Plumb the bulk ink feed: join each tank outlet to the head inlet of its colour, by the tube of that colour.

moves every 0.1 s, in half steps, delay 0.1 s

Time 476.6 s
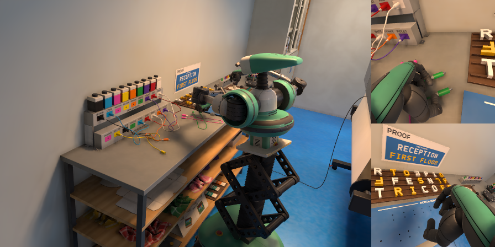C523 R598633772475596509467483593013t518527606i517567608m506543574r490540566l479539560e699617730 L546682746494591540599500515009t517470606i518436607m506457574r490460565l479461559e533627657

L499530511t500498499i500504499m500500498r500500499l500500499e513536502
L500522504t500500501i500500501m500500501r500500501l500500501e508530497
L499512502t500498500i500502500m500499500r500500499l501500500e505522498
Lt500500501i500500501m500500501r500500501l500500501e503512499
L500500500t500499499i500502499
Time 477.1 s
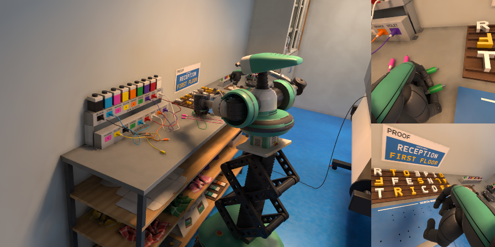C523 R598633772475596509467483593013t518527606i517567608m506543574r490540566l479539560e699617730 L545689749495592540599500513007t517469606i518437608m506457574r490460566l479461559e536635657

Lt500500501i500501500
Lt500498500i500503500
Lt500496500i500504500
Lt500496500i500505500
Lt500501500i500501500
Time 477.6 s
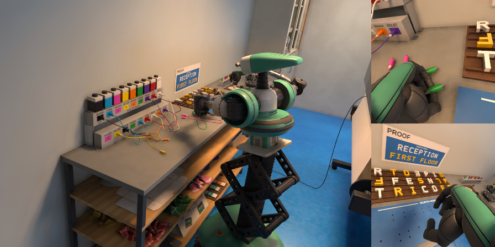C523 R598633772475596509467483593013t518527606i517567608m506543574r490540566l479539560e699617730 L545689750495592540599500513003t517467606i518440608m506457574r490460566l478461560e536636657

Lt501498498i501503498m500500499r500500499l501500499
Lt501495496i501506496m500500497r500500497l501500497
Lt501493496i501507496
Li501506497m500500497r500500497l501500497
Lt500493498i501507497m500500497r500500497l501500497
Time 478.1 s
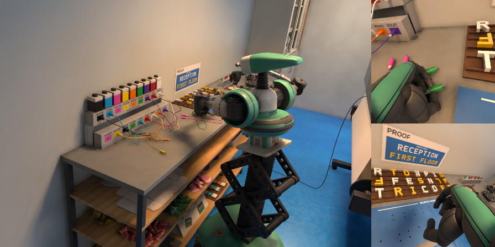C523 R598633772475596509467483593013t518527606i517567608m506543574r490540566l479539560e699617730 L545689750495592540599500513001t518466605i518442607m506457572r490460564l479461558e536636657

Lm500500497r500500497
Lm500500497r500500497l500500498
Lt501493497m500500497r500500497l500500498
hold
L500496500t501490496i502510495m500500497r499499498l500499499
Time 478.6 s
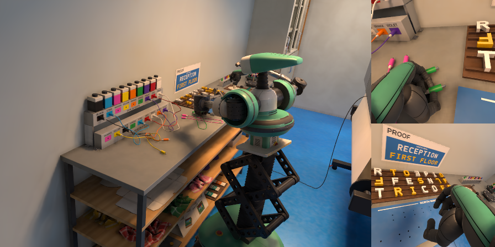C523 R598633772475596509467483593013t518527606i517567608m506543574r490540566l479539560e699617730 L545689750495592540599500513001t517465606i518442608m506457567r491460559l479461554e536636657

L500484500t503482490i504517489m500499498
L499466497t504474482i506524481r500498499
L497438492m500499499l500499499
L496414487500498500500t504473481i506525481r500499499
L490400475500492500500t504475483i506524482m500499499r499499499l500499499e475450492
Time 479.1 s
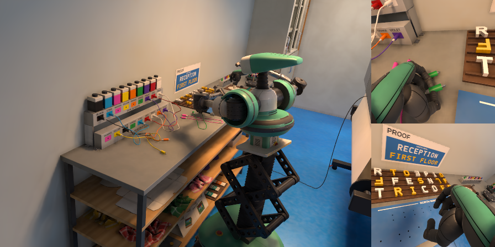C523 R598633772475596509467483593013t518527606i517567608m506543574r490540566l479539560e699617730 L545682749495591540599500513000t518464606i518442607m506456564r490458557l479460552e535633657

L488398462500488500500r499499499l500499499e471432487
L481406445500484500500t504474481i506525480e465438480
L477418430498480499500r500499499e462442469
L471436416498480499500e455436457
L469450408498480499500e455426448
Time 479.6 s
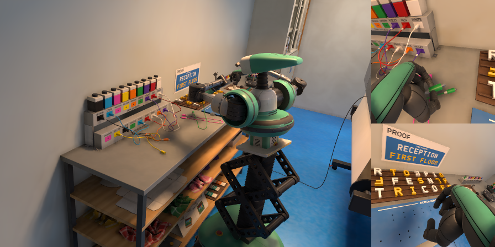C523 R598633772475596509467483593013t518527606i517567608m506543574r490540566l479539560e699617730 L541658737490591540597500524000t518464606i518442608m506455563r490457556l478458551e526619652

L466468400498480499500e454426436
L465478397498480499500e461424431
L464490394498480499500e466428426
L462494393498478499500e475430422
L460498394496478498500e482436421
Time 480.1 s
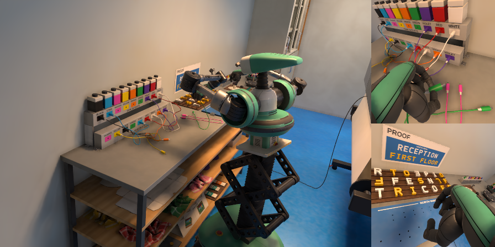C523 R598633772475596509467483593013t518527606i517567608m506543574r490540566l479539560e699617730 L532649711484591538592500540000t518464606i518442608m506455563r490457556l478458551e515599635

L457498395496480498500e489436416
L454500396498480499500e498434411
L452500397498478499500e497450409
L447500401498478499500e486482408
L444502404498480499500e480508407
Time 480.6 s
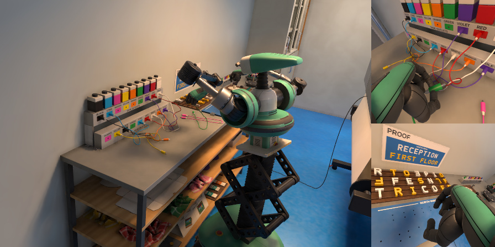C523 R598633772475596509467483593013t518527606i517567608m506543574r490540566l479539560e699617730 L521649684477591534583500556000t518463606i518442608m506455563r490457556l478458551e512584612

L437504407498480499500e480520402
L434504410498480499500e485530402
L430504413498480499500e491536403
L427504418498480499500e492548406
L423506422499480502500
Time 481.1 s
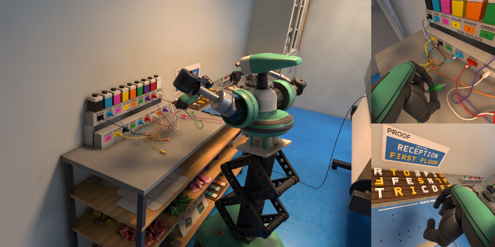C523 R598633772475596509467483593013t518527606i517567608m506543574r490540566l479539560e699617730 L504649660473592530572499569000t518463606i518442608m506455563r490457556l478458551e508589586

L417506424499480502500
L413506429499480502500
L410504434499480502500
L404504446499478502500
L400508463499478502500
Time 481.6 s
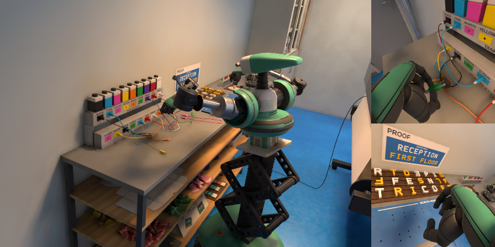C523 R598633772475596509467483593013t518527606i517567608m506543574r490540566l479539560e699617730 L482651640468592524559499581000t518463606i518442608m506455563r490457556l478458551e509604565

L406534486499480502500
L421564505499482502500
L439586514499488502500e478514543
L454594515500494500500e479526537
Re498500499 L469588513500498500500e485530530
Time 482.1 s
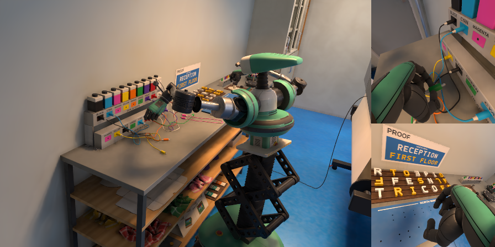C523 R598633772475596509467483593013t518527606i517567608m506543574r490540566l479539560e699617730 L460662637465592518545500589000t518463606i518442608m506455563r490457556l478458551e507607569

L479572510
L487550507
L493532505
L496516503
hold
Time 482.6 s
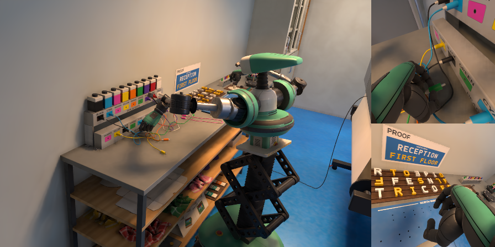C523 R598633772475596509467483593013t518527606i517567608m506543574r490540566l479539560e699617730 L455679639465592518544500590000t518463606i518442608m506455563r490457556l478458551e504612575

hold
hold
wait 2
L485498508497502496500
L469496518496504494500
L465496520496506494500
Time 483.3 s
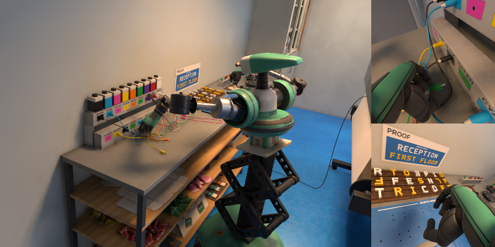C523 R598633772475596509467483593013t518527606i517567608m506543574r490540566l479539560e699617730 L454680640465592517544500590000t518463606i518442608m506455563r490457556l478458551e503612576

L470496519498504495500
L476496512499502497500
L482498509
L488500505
L493500505
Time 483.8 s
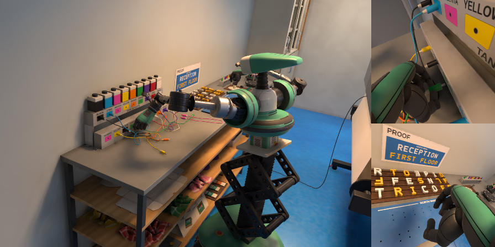C523 R598633772475596509467483593013t518527606i517567608m506543574r490540566l479539560e699617730 L446679644470594517547499588000t518463606i518442608m506455563r490457556l478458551e502612582

L494500504
L493498505500498500500
L491498509500496500500
L487498512500494500500
L487500512500494500500
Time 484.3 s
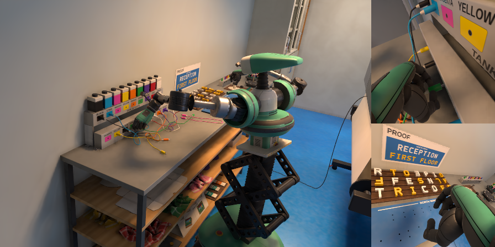C523 R598633771475596509467483593013t518527606i517567608m506543574r490540566l479539560e699617730 L445679645470594516546499589000t517463605i518442608m506455563r490457556l478458551e502612584

hold
hold
L487502509500498500500
L482502513500492500500
L478502516500490500500
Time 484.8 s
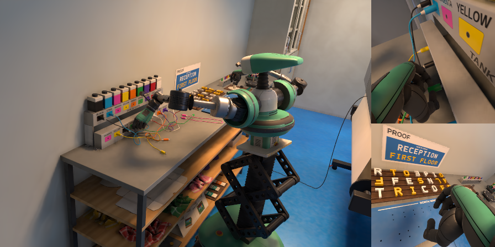C523 R598633771475596509467483593013t518527606i517567608m506543574r490540566l479539560e699617730 L444679645469594515542500591000t516463605i518442608m506455563r490457556l478458551e501612587

L477502515502492501500
L479502514502496501500
hold
hold
L490502506500506500500
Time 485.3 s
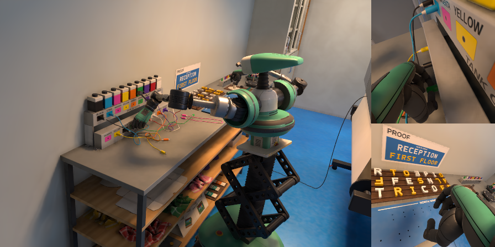C523 R598633771474596509467482593013t518527606i517567608m506543574r490540566l479539560e699617730 L443679646468594513536499593000t514462604i518441607m506455563r490457556l478458551e501612590

L496500500498510499500
L499500497498512499500
L503500495500510500500
L504500497500508500500
hold
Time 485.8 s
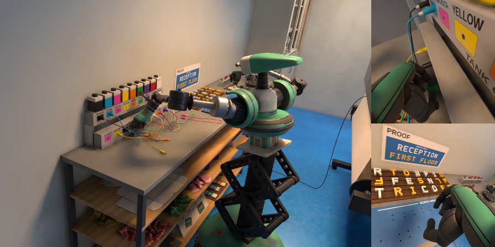C523 R598633772475596509467483593013t518527606i517567608m506543574r490540566l479539560e699617730 L443679646469594515543500590000t516463605i518442607m506455563r490457556l478458551e501612586

Lt504477485i505524484m500500499
L501500498t503481488i504520487m500499498r500499498l500499498
Lt502487492i503515492m500500498l500500499
Lt501495498i501505498m500500501r500500499
L500500500t500500499i501500500r500501501l500501501
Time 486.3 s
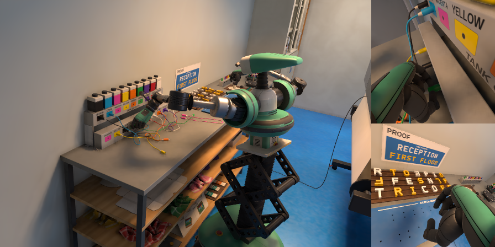C523 R598633772475596509467483593013t518527606i517567608m506543574r490540566l479539560e699617730 L443679646469594515545500590001t516464605i518442608m506454561r490456554l478458550e501612586

Lt500501500i500499500
L498502499i499499499
Lt500502499i499498499
L498500499t500506501i499495499m500501502r500500502l501500501
Lt500508501i499493500m500502506r500502506l502502503
Lt501506501i500495500m500502507r500501504l501502505
Lt501502500m500501507r500503504l500501503
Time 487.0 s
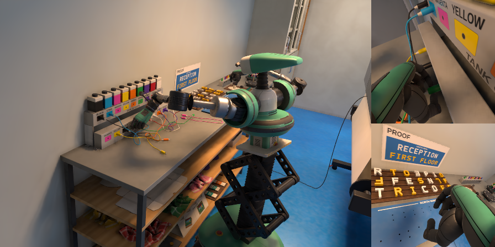C523 R598633772475596509467483593013t518527606i517567608m506543574r490540566l479539560e699617730 L443679646469594515545500590010t516471606i518435607m506456565r490458558l478459552e501612586

Lm500500505r500502503l500500502
Li499501500r500502503l500500503
L502498501m500500502r500500502
Lr500500502
Ll500500502
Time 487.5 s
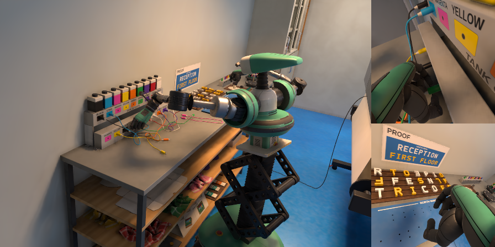C523 R598633772475596509467483593013t518527606i517567608m506543574r490540566l479539560e699617730 L443679646469594515545500590013t517473606i517433607m506457574r490461564l478460558e501612586

Lr500499501
Lr500499501l501500501
L506498496r500499501
L518494491
L529490483500508500500
L540484475500526500500
L543480473502544501500
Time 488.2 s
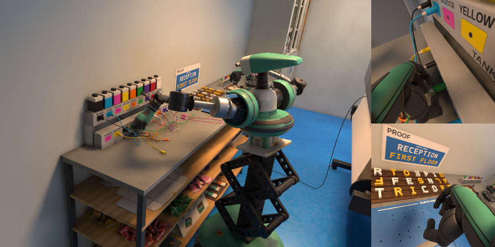C523 R598633772475596509467483593013t518527606i517567608m506543574r490540566l479539560e699617730 L447678644469594516547500589013t517473606i517434607m506457574r490460566l479460559e502612582

L540476475502556501500
L532470481502562501500
L525464486502564501500
L520460488502566501500
L517460489502566501500
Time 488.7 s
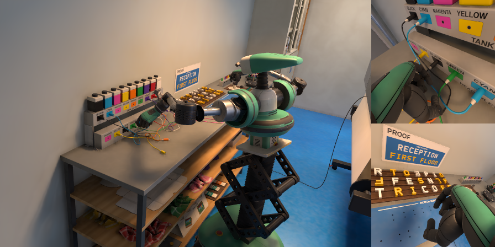C523 R598633772475596509467483593013t518527606i517567608m506543574r490540566l479539560e699617730 L456671639480593530583500556013t517473606i517434607m506457574r490460566l479460559e512618557

L521462486504564502500
L528468485504564502500e559548445
L532478485502564501500
L537488485503564499500
L539498484501564498500
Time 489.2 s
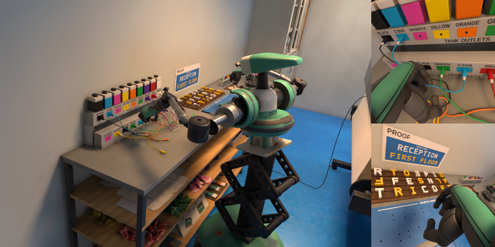C523 R598633772475596509467483593013t518527606i517567608m506543574r490540566l479539560e699617730 L463662636500593538600500500013t517473606i517434607m506457574r490460566l479460559e526629541

L539502484502564501500
L539506484502564501500e531524484
L537512485503566499500e517520493
L535518489501566498500e505512498
L532528490501564498500e492504507
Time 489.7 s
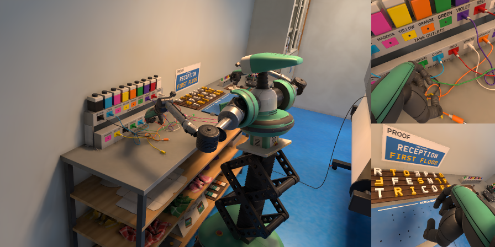C523 R598633772475596509467483593013t518527606i517567608m506543574r490540566l479539560e699617730 L475663632522592533583500444013t517473606i517434607m506457574r490460566l479460559e535635535

L527534491501564498500e484496510
L521540495501564498500e471490517
L513540497501556498500e465480520
L508542497501542498500e472474515
L505538498500524500500e482474509
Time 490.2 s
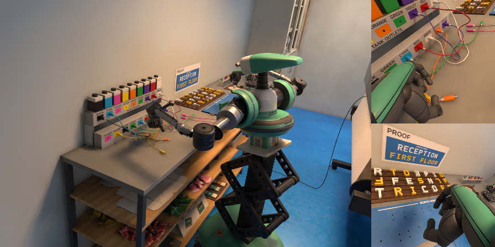C523 R598633772475596509467483593013t518527606i517567608m506543574r490540566l479539560e699617730 L482672629537591517540500409013t517473606i517434607m506457574r490460566l479460559e530633538

L505530498500510500500
L503518499
L500508500
hold
hold
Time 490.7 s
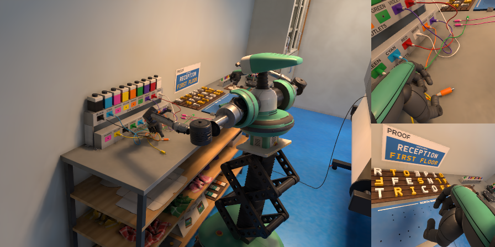C523 R598633772475596509467483593013t518527606i517567608m506543574r490540566l479539560e699617730 L483679629540591513530500405013t517473606i517434607m506457574r490460566l479460559e528630540

hold
L510508503499500502500t500499500
L517518506499502502500t500497499i500503499m500500499r500500499
L522528509t500499500i500501500m500500501r500500501
L521536508499502502500t500497499i500503499m500500499r500500499e498488499
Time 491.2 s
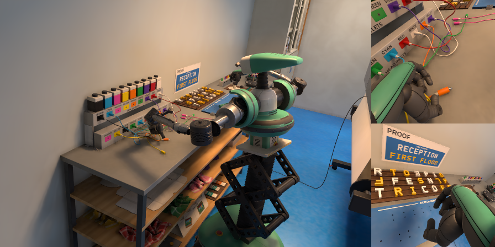C523 R598633772475596509467483593013t518527606i517567608m506543574r490540566l479539560e699617730 L485681630539591512529500404010t517471606i518435607m506457573r490460565l479460559e528630540

L517536506t500500501i500500501m500500501r500500501
L510530503t500499500i500501500m500499500r499500500
L504520502t500500501i500501501m500500501r500500501
L502514501t500499500i500501500
Lt501496499i501504499m500500498r500499498l500500499
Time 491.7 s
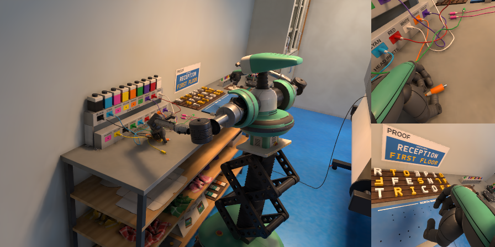C523 R598633772475596509467483593013t518527606i517567608m506543574r490540566l479539560e699617730 L488689631538592511529500404009t517470606i518436608m507457574r490460566l479460559e528628540

Lt500499500i500501500m499500500r500499500l500501500
Lt500497499i500503499m500500499r500500499l500500499
Lt500495498i500505498m500500497r500500497l500500497
Lt501493497i501507497l501500497
Lt501494498m500500497r500500497l501499497
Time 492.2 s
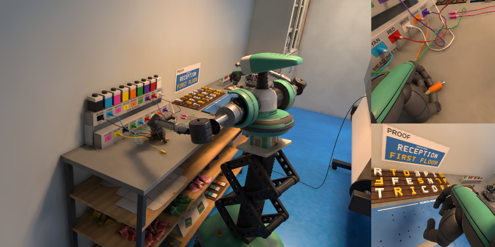C523 R598633772475596509467483593013t518527606i517567608m506543574r490540566l479539560e699617730 L488689631538592511529500404003t518466605i518440606m506457571r490459563l479461557e527628540

Lt501494498i501506498m500500497r500500497l501499498
Lm500500497l500500498
Lt500494498m500500497r500500497l500500498
Li501507497m500500497l500500498
Lm500500497r500499497l500499498
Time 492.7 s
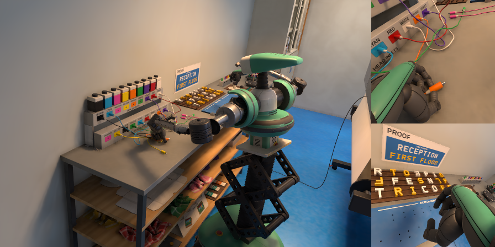C523 R598633772475596509467483593013t518527606i517567608m506543574r490540566l479539560e699617730 L488689631538592511529500404001t518465605i518441607m506457567r490459559l479460554e527628540

hold
Lt501493497m500499498l500499499
Lr499499499l500499499
hold
L501500498
L501502498
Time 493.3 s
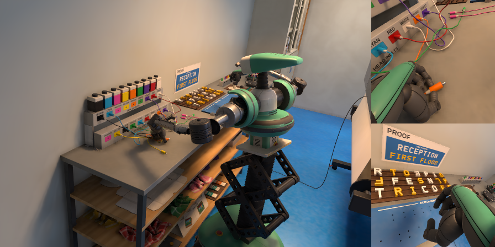C523 R598633772475596509467483593013t518527606i517567608m506543574r490540566l479539560e699617730 L488689631538592511529500404001t518465606i518441607m506456563r490458557l478458551e527628540

hold
hold
hold
L500486500t501490495i502510495r500499500
L500468500500496500500t502482490i504517490m500500501r500500501l501501501
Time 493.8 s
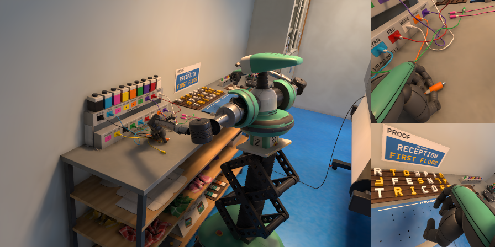C523 R598633772475596509467483593013t518527606i517567608m506543574r490540566l479539560e699617730 L488689631538592511529500404001t518465605i518441607m506455563r490458556l478458551e528628540

L500448500500478500500t504474482i506524482
L500436500500458500500t504474482i506524482r500500499
L499432502499444502500m500500499r500499499l500499499
L496432503499436502500
L495434506499432502500
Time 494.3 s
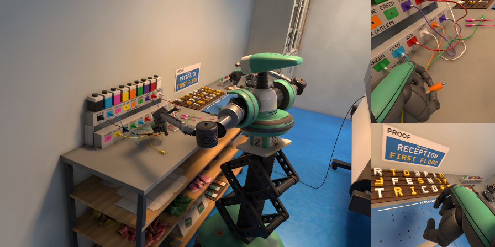C523 R598633772475596509467483593013t518527606i517567608m506543574r490540566l479539560e699617730 L487677631533592520553500415000t517463605i518441607m506455564r490458557l479459552e535630534

L494436508499432502500e522496489
L491438513499432502500e504498497
L485440517497432501500t505474481i506525481m500499500r500500499e477492511
L479444523498432499500e453484526
L472452528498432499500
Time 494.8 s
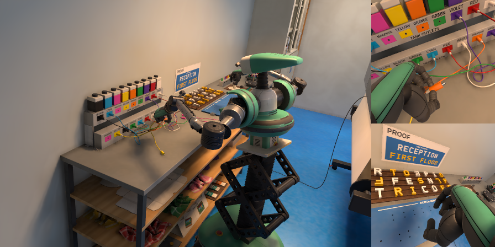C523 R598633772475596509467483593013t518527606i517567608m506543574r490540566l479539560e699617730 L484660634514593534592500461000t517463605i518441607m506455563r490457556l478458551e538628532

L465460534497432501500
L460472538497430501500
L458486543498430499500
L455496544498432499500
L454500546496432498500
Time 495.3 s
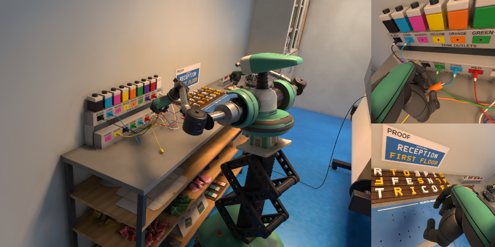C523 R598633772475596509467483593013t518527606i517567608m506543574r490540566l479539560e699617730 L474651643492593535597500523000t517463605i518441607m506455563r490457556l478458551e518620548

L455504544496430498500e436464622
L453504543496430498500e450470625
L451504543497436501500e464476619
L452510541498452499500
L452510536500472500500
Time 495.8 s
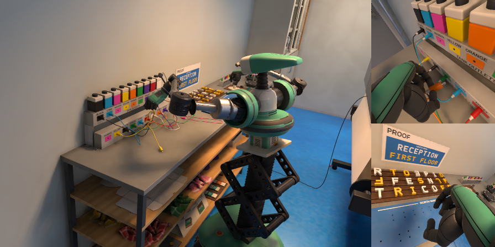C523 R598633772475596509467483593013t518527606i517567608m506543574r490540566l479539560e699617730 L461651654475594522566500575000t517463605i518441607m506455563r490457556l478458551e503612579

L460510525500488500500
L475506514
L488504505
hold
hold
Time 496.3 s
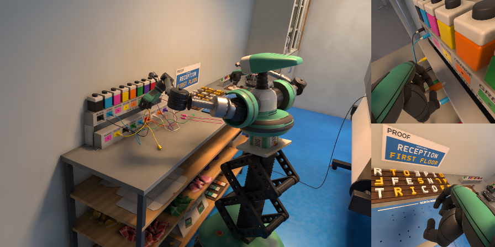C523 R598633772475596509467483593013t518527606i517567608m506543574r490540566l479539560e699617730 L453654660473594518556500583000t517463605i518441607m506455563r490457556l478458551e501611590

hold
L491498504497494496500
L484498510496490491500
L476498517492488489500
L470496519494488490500
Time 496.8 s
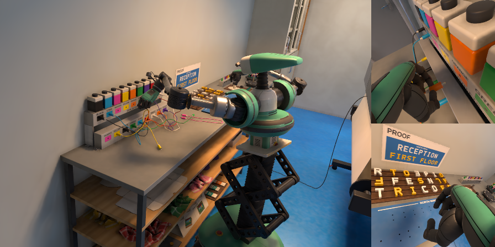C523 R598633772475596509467483593013t518527606i517567608m506543574r490540566l479539560e699617730 L451654661476596515552500586000t517463605i518441607m506455563r490457556l478458551e501611594

L474496516496492494500
L481498511
L485500508
L487498507
L490498506
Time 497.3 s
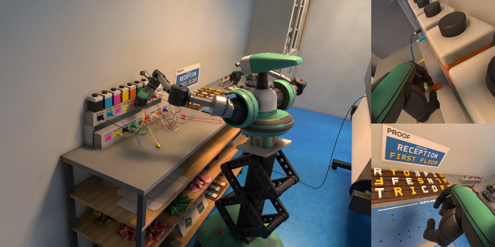C523 R598633772475596509467483593013t518527606i517567608m506543574r490540566l479539560e699617730 L445653665479597511548500588000t517463605i518441607m506455563r490457556l478458551e501611604

L494500504
L494500504501500503500
L493498505502498505500
L491498509507494513500e501494503
L489500512511492519500
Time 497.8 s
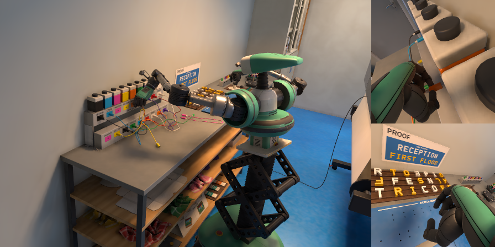C523 R598633771475596509467483593013t518527606i517567608m506543574r490540566l479539560e699617730 L443653666477596512547500588000t516462605i518441607m506455563r490457556l478458551e501611605

L490500511508494515500
hold
hold
L487498509499496497500
L482498513498492495500
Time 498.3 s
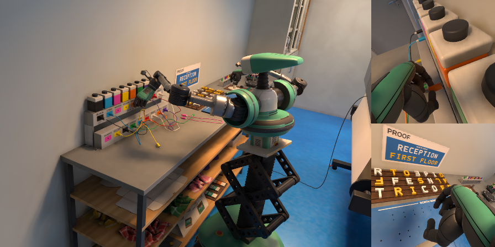C523 R598633771475596509467483593013t518527606i517567608m506543574r490540566l479539560e699617730 L443653667468594515543500590000t515462605i518441608m506455563r490457556l478458551e501611604

L480498517499492497500
L477500518500492500500
hold
hold
hold
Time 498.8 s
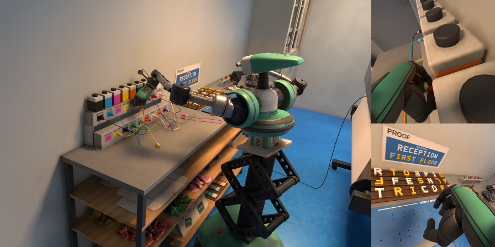C523 R598633771474596509467482593013t518527606i517567608m506543574r490540566l479539560e699617730 L441653668469594512536500593000t513461605i518440608m506455563r490457556l478458551e502611610

L490500506500506500500
L496500500500510500500
L502500496500514500500
L505500494500512500500
L505500496501508498500
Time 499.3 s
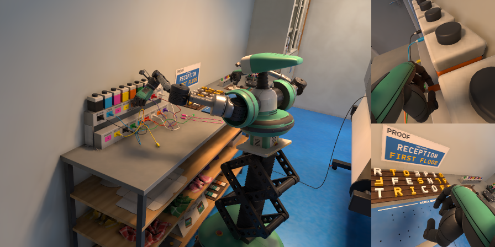C523 R598633772475596509467483593013t518527606i517567608m506543574r490540566l479539560e699617730 L441653667470594514543500590000t515462605i518441608m506455563r490457556l478458551e502611607

hold
hold
L501498498498500499500t504480487i505521487
L500498500t501493496i501508496
Lt500501500i500500501
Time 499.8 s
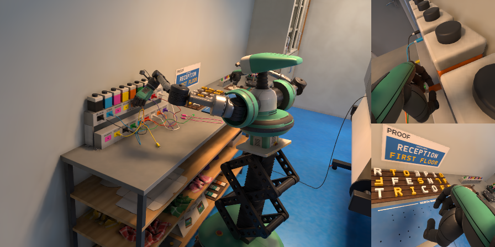C523 R598633772475596509467483593013t518527606i517567608m506543574r490540566l479539560e699617730 L441653667471595515545500589000t516462605i518441608m506455563r490457556l478458551e501611605

L500500500i500499500
Lt500501500i500498500
Lt500502500i500498499
Lt501506500i500495499m500501502r500501501l500501501
Lt501509501i499493499m500501505r500501502l500500503
Lt501506501i499496500m500500506r500502506l500501504
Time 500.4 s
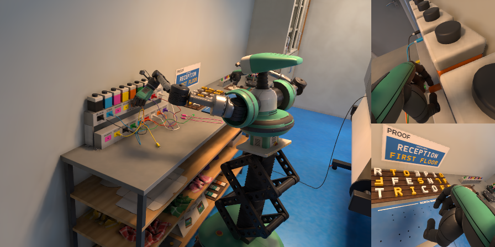C523 R598633772475596509467483593013t518527606i517567608m506543574r490540566l479539560e699617730 L441653667471595515545500589008t516468606i518436608m506455564r490458556l478459551e501611605

L504496497m500500506r500501504l501503504
L510490494t501500500i500501500m500500505l501502505
L522480489500504500500m500501504r500502503
L536472482498518499500m500501503
L544466480496534500500r500501503l500500502
